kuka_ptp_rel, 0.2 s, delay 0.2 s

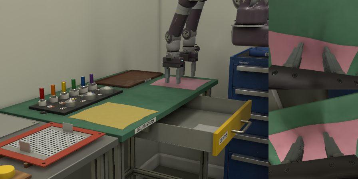R joints 7 73 -2 93 0 16 -97, 482 -240 871, 0 0 -100, -100 -1 0, 50. L joints -28 69 18 63 1 31 -61, 478 -38 870, -1 0 -100, 100 1 -1, 50. Torso joints 856. Base. Camera -288 1607 1262, 50 -83 -23, -86 -52 -1

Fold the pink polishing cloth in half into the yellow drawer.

R: PTP_REL {A1 -0.04, A2 0.21, A3 -0.02, A4 -0.25, A5 -0.01, A6 0.06, A7 0.05}
L: PTP_REL {A1 -0.01, A2 0.17, A3 -0.07, A4 -0.17, A5 0.00, A6 0.07, A7 0.01}
